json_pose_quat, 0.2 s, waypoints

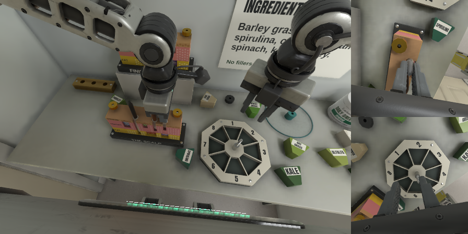R 344 -172 166, 0 0 -100, -55 -83 0, 35. L 331 57 139, 0 0 -100, -100 5 0, 10. Base. Head 5 57. Camera 110 6 480, 54 5 -84, 9 -100 0
{"right": {"position": [0.344, -0.172, 0.166], "rotation": [0.001, -0.957, 0.289, 0.000], "gripper": 0.035}, "left": {"position": [0.331, 0.057, 0.139], "rotation": [0.002, -0.688, 0.725, -0.001], "gripper": 0.010}, "base": [0.000, 0.000, 0.000], "head": [0.088, 0.996]}

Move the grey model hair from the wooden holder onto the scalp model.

{"left": {"position": [0.331, 0.057, 0.134], "gripper": 0.000}}
